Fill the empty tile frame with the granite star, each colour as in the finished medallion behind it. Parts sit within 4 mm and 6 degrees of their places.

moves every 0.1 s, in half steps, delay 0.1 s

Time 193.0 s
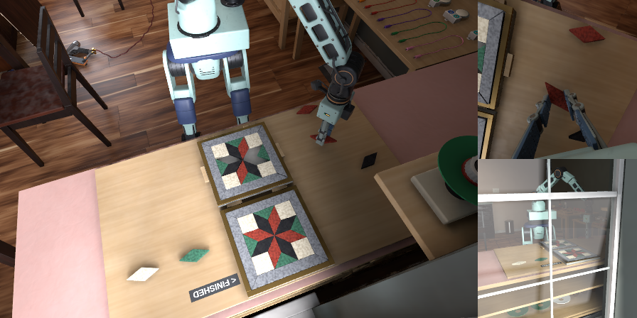C559 R558699389500600499561500579033e505568422

R396496468502490500500
R392498468502490500500
R392500470500488502500
R394500470500488502500
R394500470500490502500
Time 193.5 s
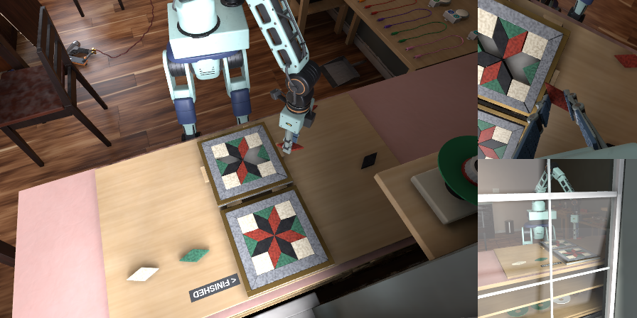C559 R529698381500600500552500586033e487560417

R396502470500490502500
R411506475500490502500
R429510480500492502500
R457514487
R482516495
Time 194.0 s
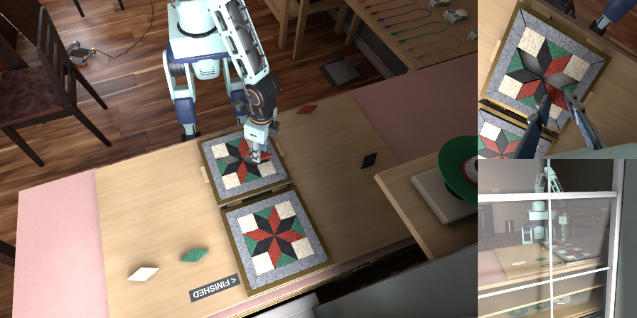C559 R505699374500600500544500590033e471558414

R496510498
hold
R500500500
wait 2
R500500500500498500500
R500502500
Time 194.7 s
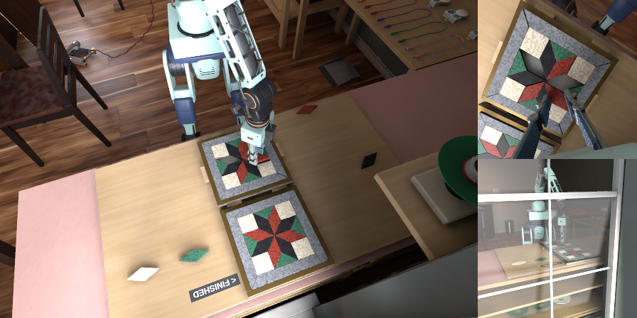C559 R503701374499600500544501590033e471559412

R500506500
R500508500
R500510500
R500510500
R500508500
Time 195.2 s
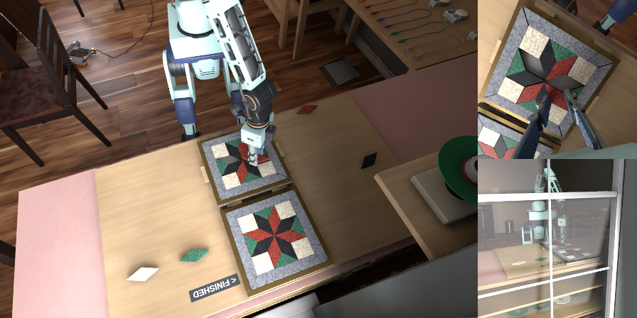C559 R503703374499600500543500590033e471560412

R500504498
hold
hold
hold
hold
R500500500500500500511
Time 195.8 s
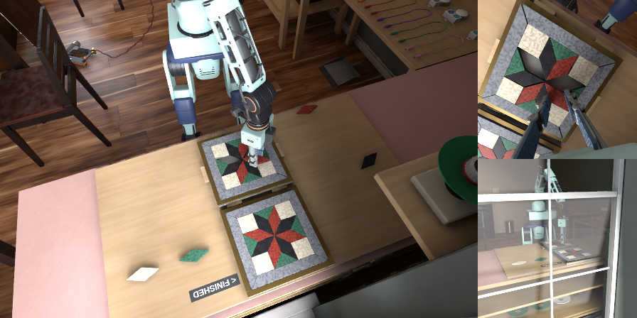C559 R503704374499600500543501590033e472561411

hold
hold
hold
R504496500500498500500
R512482501500496500500
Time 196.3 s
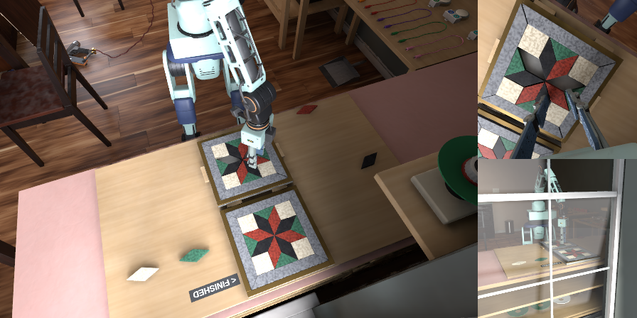C559 R503704374499600500543501590044e472561411

R528474500500492498500
R552480499498486498500
R578490499498480498500
R600496500500476498500
R608498500500474496500
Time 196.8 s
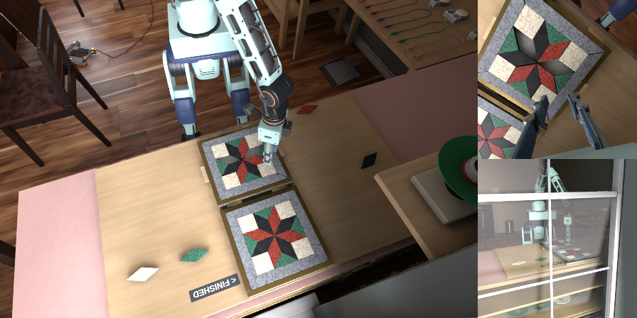C559 R517700373501600499531501595044e475560412

R610500500498472496500
R614500501498472494500
R612500499500474494500
R610500498500474494500
R612500499498472494500e547552489
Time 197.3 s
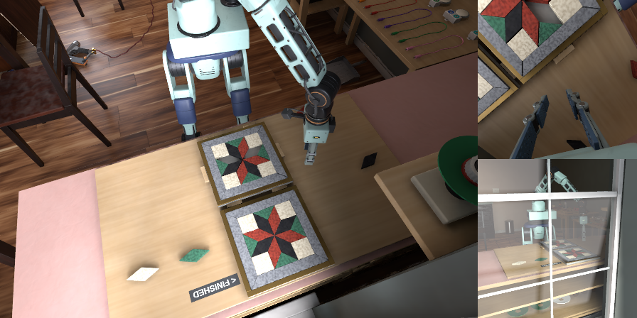C559 R548699373505600500506500600044e488570410

R614500499498472494500
R614500499500472494500
R612500501500474496500
R614502501500474494500
R608504500500474494500
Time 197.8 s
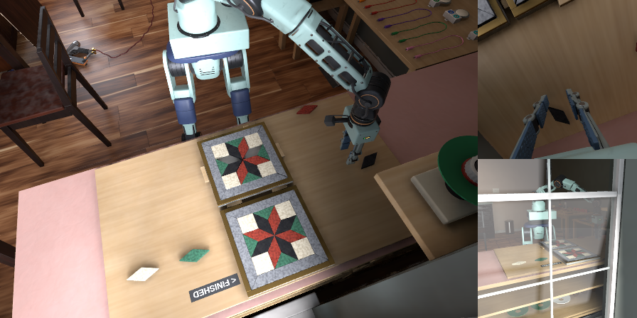C559 R579699372509600503480499598044e503587408

R588512497498478494500
R566516498498484496500
R534518498498490496500
R512516499
R502508498
